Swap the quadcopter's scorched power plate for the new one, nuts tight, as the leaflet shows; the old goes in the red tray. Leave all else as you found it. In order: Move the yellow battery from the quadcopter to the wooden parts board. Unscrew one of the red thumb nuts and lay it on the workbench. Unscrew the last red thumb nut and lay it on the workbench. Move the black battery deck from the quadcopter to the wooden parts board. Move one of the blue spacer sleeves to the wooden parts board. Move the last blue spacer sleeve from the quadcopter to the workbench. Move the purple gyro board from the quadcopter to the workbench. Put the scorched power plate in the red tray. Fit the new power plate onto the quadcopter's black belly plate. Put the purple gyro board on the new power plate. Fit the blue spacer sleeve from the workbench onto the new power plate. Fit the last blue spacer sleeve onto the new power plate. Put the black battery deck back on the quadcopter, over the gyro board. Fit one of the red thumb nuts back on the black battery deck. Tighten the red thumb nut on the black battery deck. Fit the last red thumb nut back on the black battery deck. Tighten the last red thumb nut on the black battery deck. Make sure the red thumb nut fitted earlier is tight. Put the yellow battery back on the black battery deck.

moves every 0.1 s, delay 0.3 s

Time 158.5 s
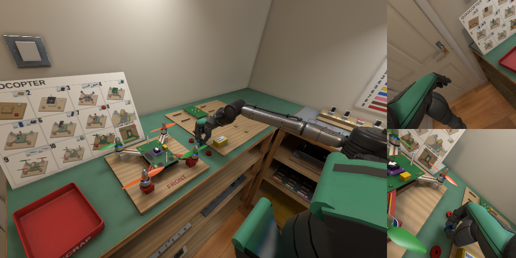C532 R519598391498600503431496573004t514537624i523555625m505556625r490543556l478542551e596542313 L384553243500600500571500429096t515512623i521394624m504394625r487393622l472396602e400547151 E454526

hold
R500500500
hold
Rt500509497i499494498m500495498
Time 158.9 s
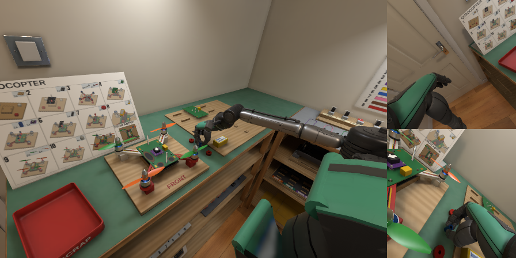C532 R519602391498600503431496573004t514537624i523555625m505556625r490543556l478542551e596542314 L384553243500600500571500429096t515512623i521394624m504394625r487393622l472396602e400547151 E454526

Rt500503499i500498499m500498499
Rt500499500i500501500m500501500
Rt500499500i500502500m500501500
Rt500499500i499502500m500502500
Rt500498500i500502500m500502500
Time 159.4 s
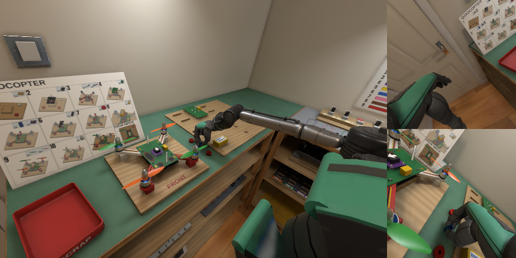C532 R519602391498600503431496573005t514536624i524556625m505556625r490543556l478542551e596542314 L384553243500600500571500429096t515512623i521394624m504394625r487393622l472396602e400547151 E454526

Rt500494500i500507500m500507500r500499501l500499501
Rt500488500i500512500m500512500r500499502
Rt501491500i500511500r500498506l501498505
Rr500499504l501499504
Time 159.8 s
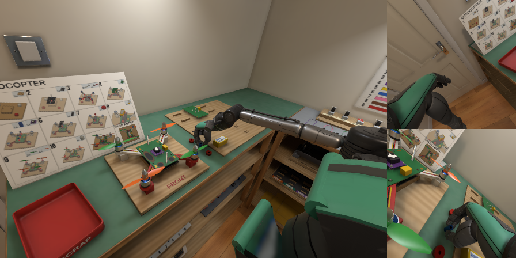C532 R519602391498600503431496573010t514533624i523558625m506559625r490543556l478542551e596542314 L384553243500600500571500429096t515512623i521394624m504394625r487393622l472396602e400547151 E454526

Rm501502500r500499507l501498504
Rt500499501r500499505l500500504
Rr500499503l500500504
R500499500r500500502l500500502
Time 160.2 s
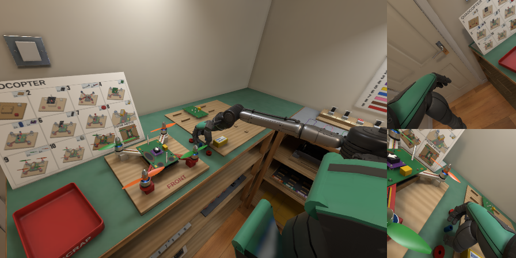C532 R519602391498600503431496573031t515524624i523570625m506570625r490541561l479540555e596542314 L384553243500600500571500429096t515512623i521394624m504394625r487393622l472396602e400547151 E454526

R500497500
R500490500l501500500
R500482499
R500469499
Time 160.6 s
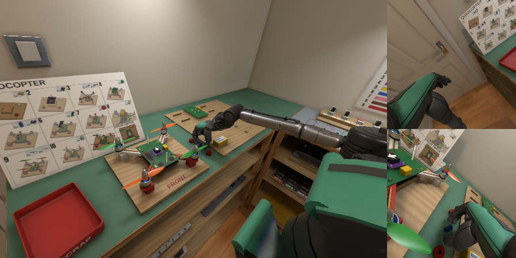C532 R519602391498600503431496573033t515523625i523571625m506570625r490540566l478539559e596542314 L384553243500600500571500429096t515512623i521394624m504394625r487393622l472396602e400547151 E454526

R499458499
R495454497
R490458494
R487470491500500500500
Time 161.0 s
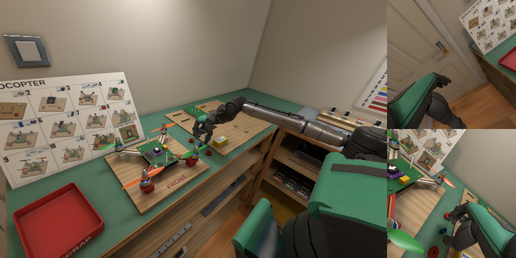C532 R519592391498600503431496573032t515523625i523571625m506570625r490540566l479539559e597542313 L384553243500600500571500429096t515512623i521394624m504394625r487393622l472396602e400547151 E454526

R487484491
R492494494
hold
hold
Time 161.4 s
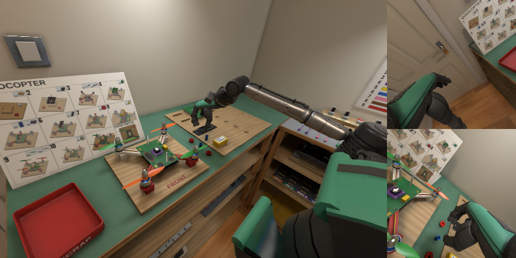C532 R515577388498600504432496573032t515523625i523571625m506570625r490540566l479539559e596541314 L384553243500600500571500429096t515512623i521394624m504394625r487393622l472396602e400547151 E454526

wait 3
Rt500496500i499505501m499496498
R500500500t500486501i497517502m499483487
Rt500474500i495528500m499476470
Rt500471498i494528497m500479456
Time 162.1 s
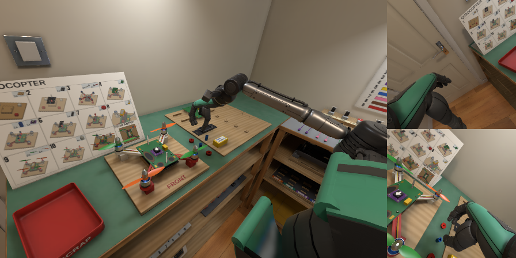C532 R513576387498600503432496573032t515523625i523571625m506570625r490540566l479539559e596541314 L384553243500600500571500429096t515512623i521394624m504394625r487393622l472396602e400547151 E454526

Rt501478497i495518496m501490468
Rm501497483
Rm500499494
Rm500501496
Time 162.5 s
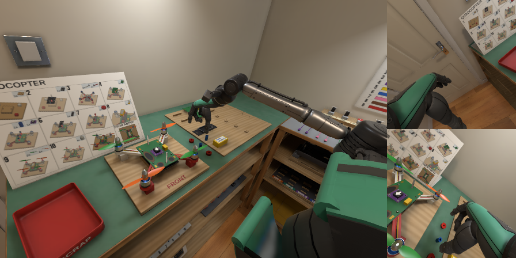C532 R513576387498600503432496573057t514499625i519598626m505545594r490540566l479539559e596541314 L384553243500600500571500429096t515512623i521394624m504394625r487393622l472396602e400547151 E454526

Rm500501497
R499499499t499508501i499490502
R494498496t499514501i499485502
R488497492t500516501i500483501
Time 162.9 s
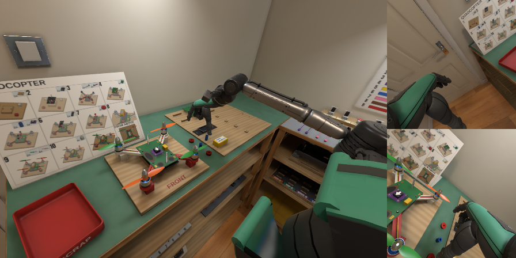C532 R513576387498600503432496573071t515488623i516606623m506543576r490540566l479539559e596541314 L384553243500600500571500429096t515512623i521394624m504394625r487393622l472396602e400547151 E454526

R480496486499500500500t500514500i500487500
R472496480t500514500i500488500
R465497476499500499500t500514500i500487500
R461499473499500499500t500513500i500489500
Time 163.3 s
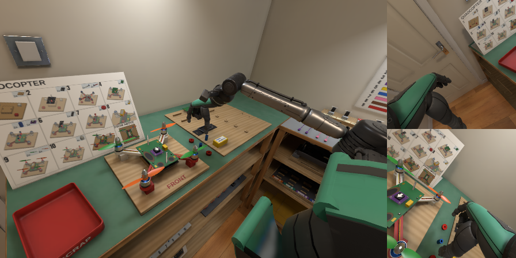C532 R511576386498600504432496573051t515501624i515591625m506544574r490540566l479539559e595540315 L384553243500600500571500429096t515512623i521394624m504394625r487393622l472396602e400547151 E454526

R459502472499500499500t501509499i501491499m500500499r500500499
R460504472499500499500t500498500i500499500m501500500r500499500
R464505474t500501500i500499500m500500501r500499500
R469505478499500500500t501509499i501490499m500500499r500500499e481490513 Le500499500
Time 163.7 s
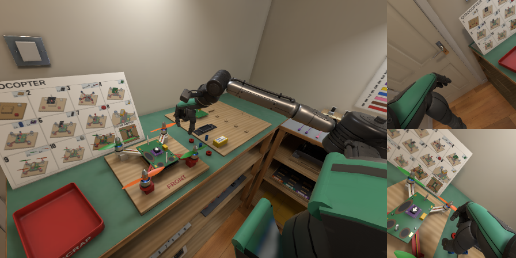C532 R497575376499600502432498573027t515517624i515575625m506544574r490540566l479539559e590538320 L384553243500600500571500429096t515512623i521394624m504394625r487393622l472396602e400547151 E454526

R479504485499500500500t502526494i503474493m500500497r500500497l500500498
R487501491t500500501i500501500m500500501r500501500l500500501
R494502494i498511502m500500502r500500501l500500501
R497500497t499486503
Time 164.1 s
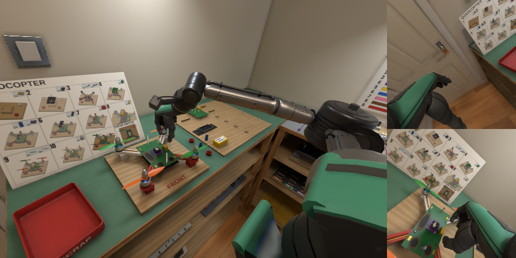C532 R482577365500600501432499573020t515521624i516571625m506543574r490540566l479539559e582535327 L384553243500600500571500429096t515512623i521394624m504394625r487393622l472396602e400547151 E454526

R499500499
R499500500
hold
R500500500
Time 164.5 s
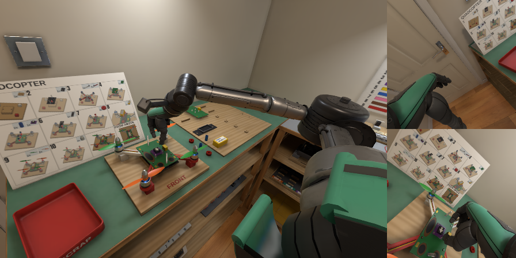C532 R478577363500600500432500573019t515523625i515571625m506543575r490540566l479539559e579533328 L384554243500600500571500429096t515512623i521394624m504394625r487393622l472396602e400547151 E454526

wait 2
R499506499
R499513499499499500500
R499520499
R500522500
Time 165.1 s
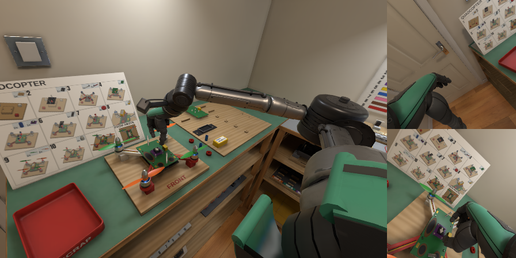C532 R478578363500600500432500573022t515521624i515572625m506544575r490540566l479539560e579533328 L384554243500600500571500429096t515512623i521394624m504394625r487393622l472396602e400547151 E454526

R500519499
R500512500
R500505500
R500502500
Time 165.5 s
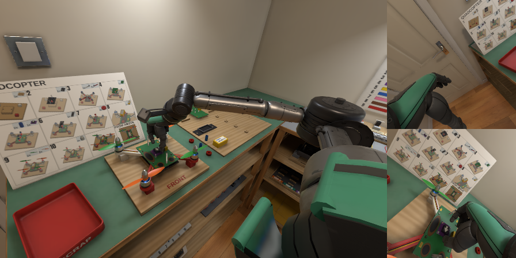C532 R477585362500600500431500572022t515521624i515572625m506544575r490540566l479539560e578534329 L384554243500600500571500429096t515512623i521394624m504394625r487393622l472396602e400547151 E454526

hold
hold
hold
Rt500506500i500495500
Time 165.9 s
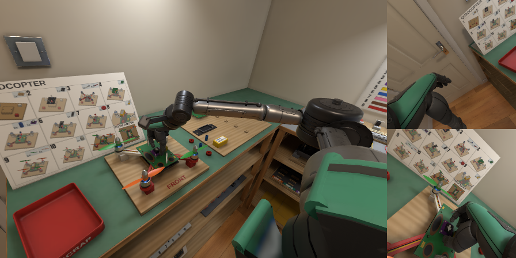C532 R477588362500600500431500572022t515521624i515572625m506544575r490540566l479539560e578535329 L384554243500600500571500429096t515512623i521394624m504394625r487393622l472396602e400547151 E454526

Rt500512500i501489500
Rt500513500i501488500
Rt500502500i500497500
Rt500505498i500495498m500500498r500500499l500500499
Rt501510496i501490496m500500497r500500497l500500497
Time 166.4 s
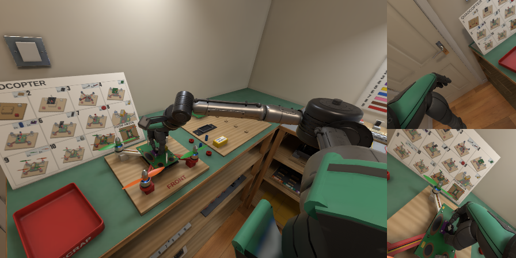C532 R477589362500600500431500572010t515529625i516565626m506544575r490540566l479539560e578535329 L384554243500600500571500429096t515512623i521394624m504394625r487393622l472396602e400547151 E454526

Rt501513496i502488496m500500497l501500497
Rm500500497r500500497
R500498500t501511497m500500497r500500497l501501498
R500495500m500500497l500500498
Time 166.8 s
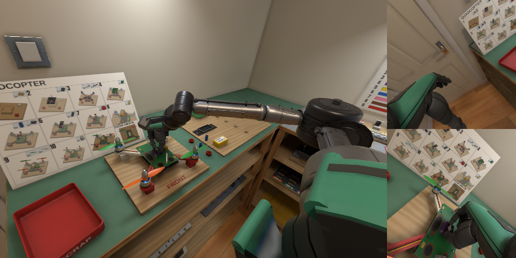C532 R477589362500600500431500572006t515532624i515562625m506544572r490540564l479539558e578535329 L384554243500600500571500429096t515512623i521394624m504394625r487393622l472396602e400547151 E454526

R500488500m500500497r500500497l500500498
R500480500i501490497m500500497r500500497l500500498
R500477500
R500479500m500500497r500501498l500501498
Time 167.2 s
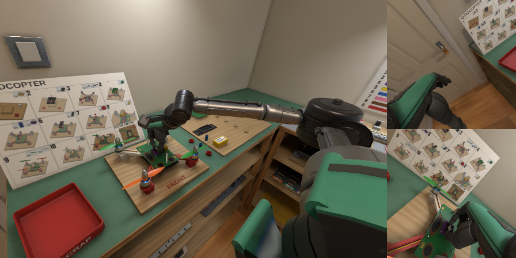C532 R477587362500600499431500572006t515532624i516562625m507544569r490540561l479540555e578535329 L384554243500600500571500429096t515512623i521394624m504394625r487393622l472396602e400547151 E454526

R500485500
Rm500500497l500501498
Rm500501498r499501499l500501499
hold
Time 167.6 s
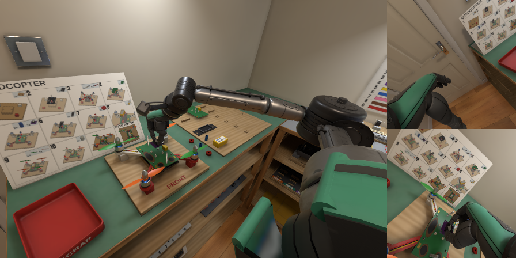C532 R477579362500600500431500572006t515532624i515562625m507544565r491540558l479540553e578534329 L384554243500600500571500429096t515512623i521394624m504394625r487393622l472396602e400547151 E454526

hold
R504499507r500501499
R508497516
R513496529
R517494540
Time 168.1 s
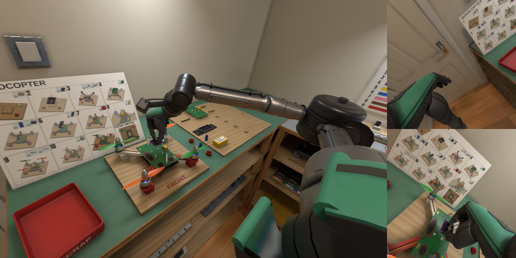C532 R477578362500600500431500572006t515532624i515562625m507545563r490541557l478541551e578533329 L384554243500600500571500429096t515512623i521394624m504394625r487393622l472396602e400547151 E454526

R520493547
R522494550
R522496552e495496504
R522500552e492495505
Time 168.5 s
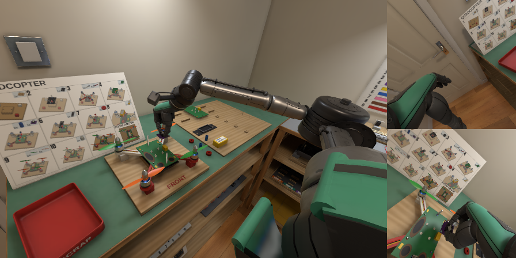C532 R482576374500600499431500572006t515532624i515562625m507545563r490542556l478541551e579534328 L384554243500600500571500429096t515512623i521394624m504394625r487393622l472396602e400547151 E454526

R522505551e490496506
R521514548501501500500e487499507
R516529537e488503506
R511544524e491505505
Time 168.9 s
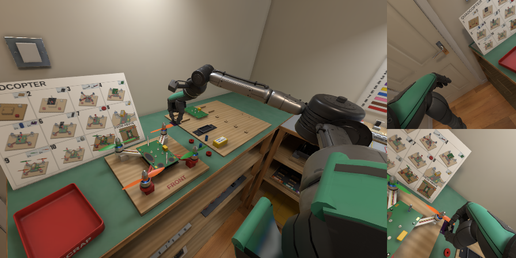C532 R491575395500600499431501572006t515532624i515562625m507545563r490542556l478541551e577533329 L383554243500600500571500429096t515512623i521394624m504394625r487393622l472396602e400547151 E454526

R506550511e494508503
R502547503
R500537499
R500524499
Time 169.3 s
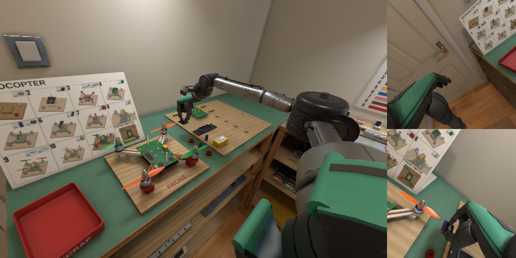C532 R499586411500600499431501573006t515532624i515562625m507545563r490542556l478541551e572533332 L384553243500600500571500429096t515512623i521394624m504394625r487393622l472396602e400547151 E454526

R500514499
R500508499
hold
hold
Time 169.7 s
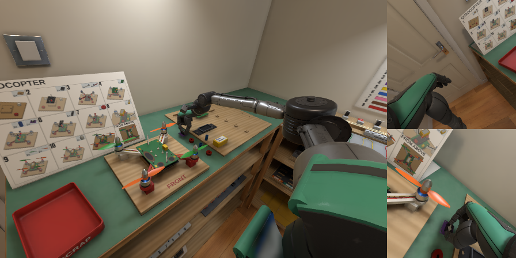C532 R499601412500600500431500573006t515532624i515562625m507545563r490542556l478541551e570536333 L384553243500600500571500429096t515512623i521394624m504394625r487393622l472396602e400547151 E454526

hold
Rt500505499i501495499
Rt499500500i500499500
Rt500499500i500501500
Rt500498500i500501500
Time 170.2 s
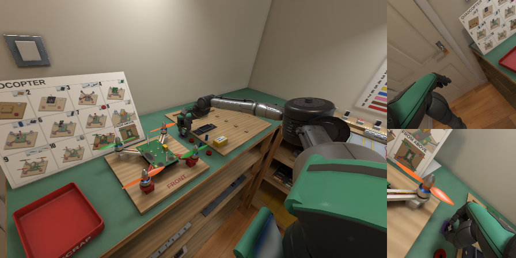C532 R499603412500600500431500573006t515532624i515562625m507545563r490542556l478541551e570537333 L384553243500600500571500429096t515512623i521394624m504394625r487393622l472396602e400547151 E454526

Rt501498500i500502500
Rt501497500i500503500
Rt500493500i500507500m500498503r500499504l500499502
Rm500498507l500498505
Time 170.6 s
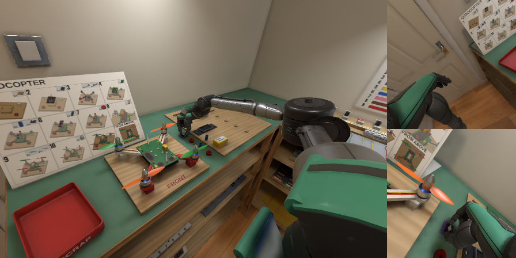C532 R499603412500600500431500573009t515530624i515564625m507545563r490542556l478541551e570537333 L384553243500600500571500429096t515512623i521394624m504394625r487393622l472396602e400547151 E454526

Rt500495500i500505500m500499508r500497504
Rm500500506r500499505
Rm499501504l501500502
Rm499500503r500501503
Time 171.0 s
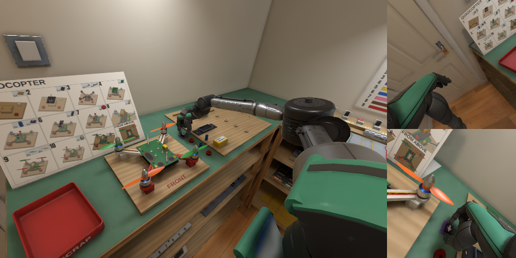C532 R499603412500600500431500573017t515524624i515570625m507543566r490541559l478540553e570537333 L384553243500600500571500429096t515512623i521394624m504394625r487393622l472396602e400547151 E454526

Rr500500502l501500502
R500499500m500500501r500500502l500500502
R500494500
R500487500l500500501
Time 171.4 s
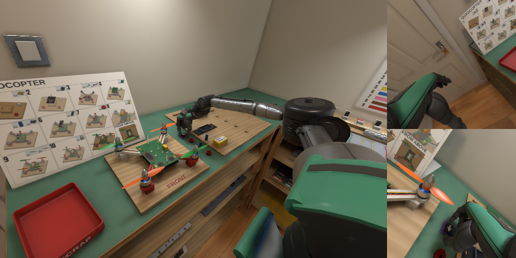C532 R499603412500600500431500573021t515522624i515572625m506543573r490540564l479539557e570537333 L384553243500600500571500429096t515512623i521394624m504394625r487393622l472396602e400547151 E454526

R500475500
R500463499
R499452496500496500500
R496448490500489500500
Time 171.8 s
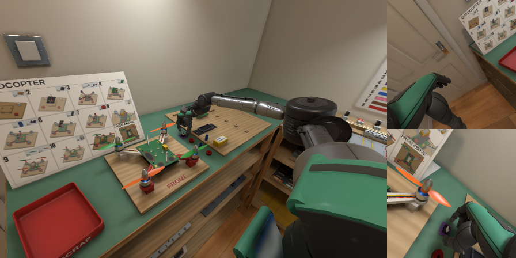C532 R499600412500600500431500573021t515522624i515572625m506543574r490540566l479539559e570536333 L384553243500600500571500429096t515512623i521394624m504394625r487393622l472396602e400547151 E454526

R493456482500481500500
R491473474499474500500
R490487470499469500500e501496500
R489494469499467500500
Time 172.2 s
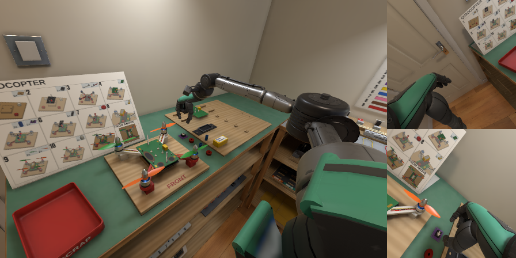C532 R498580409500600500424499565021t515522624i515572625m506543574r490540566l479539559e573534332 L384553243500600500571500429096t515512623i521394624m504394625r487393622l472396602e400547151 E454526

R489497469500467500500
R489500468499467500500
R489501468499467500500
R489503468499467500500
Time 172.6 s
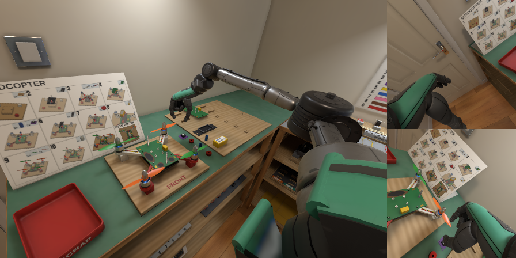C532 R494575397500600500404500527021t515522624i515572625m506543574r490540566l479539559e573532331 L383554243500600500571500429096t515512623i521394624m504394625r487393622l472396602e400547151 E454526

R488504468499467500500
R488505468499467500500e485497506
R489505469499469500500
R491504472499472501500
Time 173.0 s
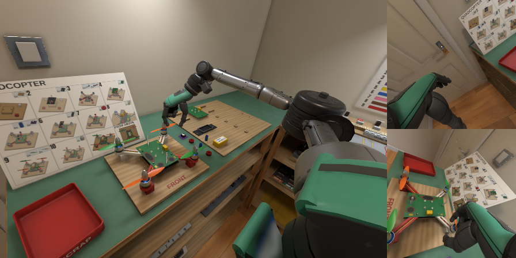C532 R489575384501600501402501480021t515522624i515572625m506543574r490540566l479539559e571533332 L384554243500600500571500429096t515512623i521394624m504394625r487393622l472396602e400547151 E454526

R493504478499478500500
R495502487499486500500
R497501493499492500500
R499501496499496500500
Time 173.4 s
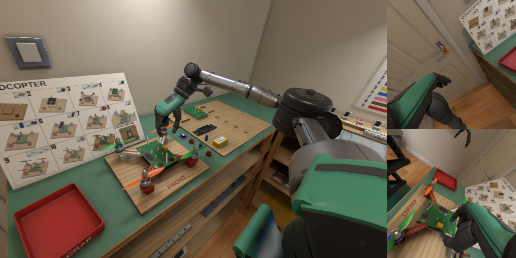C532 R485577372500600501420500440021t515522624i515572625m506543574r490540566l479539559e565533335 L383554243500600500571500429096t515512623i521394624m504394625r487393622l472396602e400547151 E454526

R500500497500498500500
hold
hold
hold
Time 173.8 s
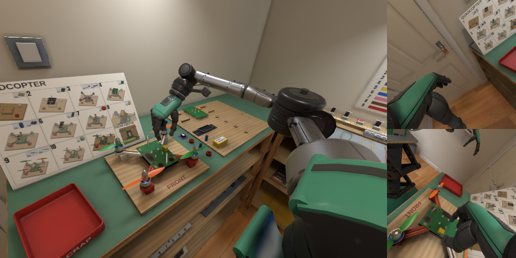C532 R484578369500600500427500432021t515522624i515572625m506543574r490540566l479539559e562533336 L383554243500600500571500429096t515512623i521394624m504394625r487393622l472396602e400547151 E454526

R499500500
hold
hold
hold
R500507500500499500500t500504500i500496500
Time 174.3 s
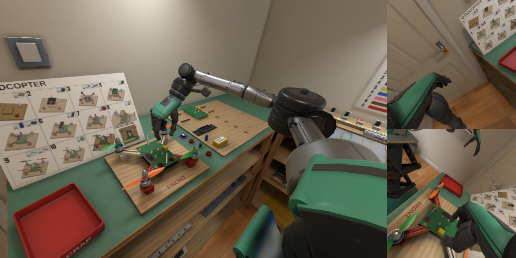C532 R483578369500600500427500432021t515522624i515572625m506543574r490540566l479539559e562533336 L383554243500600500571500429096t515512623i521394624m504394625r487393622l472396602e400547151 E454526

R500515500
R500523500t500504500
R501526500t500504499i500496499
R501521500t501516496i502484496m500500498r500501498l500500498
R500513500t500502500i500498500m500501500r500501500l501500500
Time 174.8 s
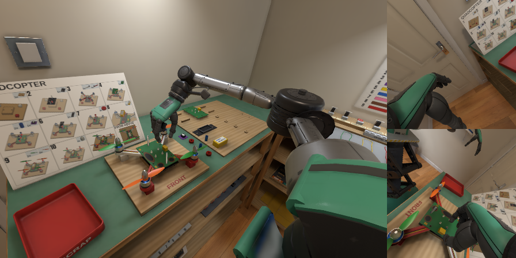C532 R483581369500600500427500431017t515524624i516570625m506543574r490540566l479539559e562534336 L383554243500600500571500429096t515512623i521394624m504394625r487393622l472396602e400547151 E454526

R500506500t501512497i501489497m500500499r500500498l500500499
Rt499491502i498508502m500500502r500500501l500500501
R500500500t499492502m500500501l500500501
Rt499490502i499508502
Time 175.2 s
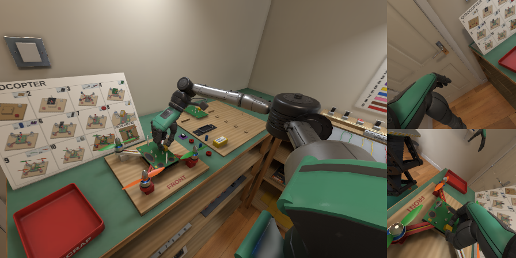C532 R483590369500600500427500431002t516534622i517560623m506543573r490541565l479539558e562536336 L383554243500600500571500429096t515512623i521394624m504394625r487393622l472396602e400547151 E454526

Rt500497501i500503501
Ri500501500
Rt500506500i500497500
Rt500507500i500494500
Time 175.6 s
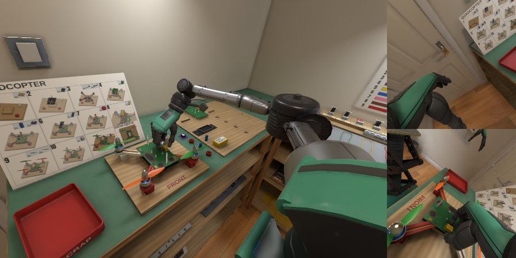C532 R483590369500600500428500431014t515526624i515567625m506544574r490541566l479539559e562536336 L383554243500600500571500429096t515512623i521394624m504394625r487393622l472396602e400547151 E454526

Rt500506500i500495500
Rt500505500i500494500
Rt500505500i500494500
Rt500505500i501494500
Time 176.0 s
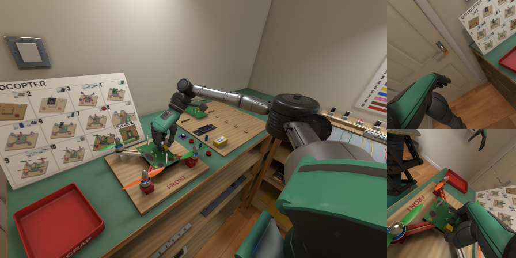C532 R483590369500600500427500431008t515531625i515564626m506544574r490541566l479539559e562536336 L383554243500600500571500429096t515512623i521394624m504394625r487393622l472396602e400547151 E454526

Rt500501500i500497500
Rt500506498i501494498
Rt501511496i502489496m500500497r500500497l500500497
Rt501514495i502487495l501500497
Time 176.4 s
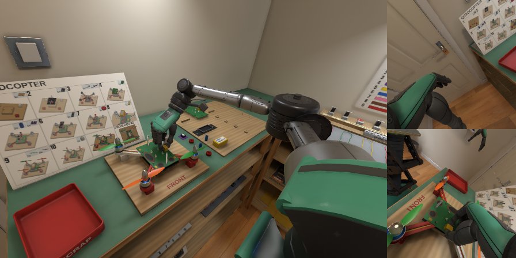C532 R483590369500600500427500431002t515534625i516560626m506544574r490541566l479539559e562536336 L383554243500600500571500429096t515512623i521394624m504394625r487393622l472396602e400547151 E454526

Rm500500497r500500497
R500497500t501514495i502486495m500500497r500500497l501501498e501495499
R500492500m500500497l500500498
R500483500m500500497r500500497l500500498
R501476500t501513496m500500497r500500497l500500498
